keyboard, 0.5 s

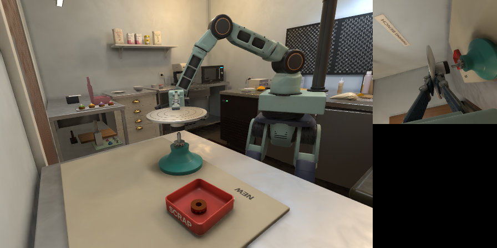R -40 131 610, 3 -1 -100, 1 100 -1, 6. Camera 306, -1 28 96, 100 5 0

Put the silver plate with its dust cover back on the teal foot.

> d2 f1 x6
